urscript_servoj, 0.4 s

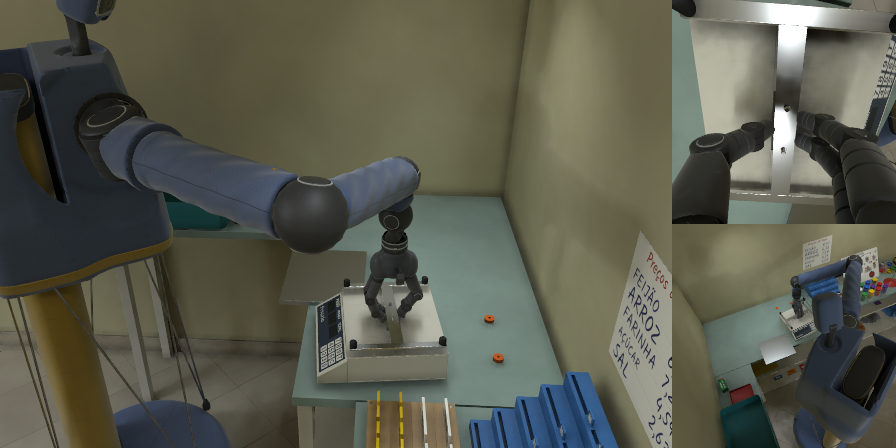R joints 105 73 -119 117 -75 -3 -23, 593 -510 112, 1 0 -100, -91 41 -1, 24, tips 0 -23 176, 15 24 178, -15 24 178. Torso joints 745. Base. Camera -79 -1553 1048, 39 78 -49, 89 -45 -1
servoj([1.8395, 1.2672, -2.0817, 2.0382, -1.3056, -0.0522, -0.4069])
rq_move(215)
set_thumb([0.000, -0.023, 0.176])
set_index([0.015, 0.024, 0.178])
set_middle([-0.015, 0.024, 0.178])
set_torso([0.745])
set_base([0.000, 0.000, 0.0000])

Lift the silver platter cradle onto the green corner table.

servoj([1.8678, 1.2672, -2.0993, 2.0444, -1.3103, -0.0433, -0.4024])
rq_move(241)
set_thumb([0.000, -0.011, 0.171])
set_index([0.015, 0.012, 0.175])
set_middle([-0.015, 0.013, 0.175])
set_torso([0.747])
set_base([0.000, 0.000, 0.0004])
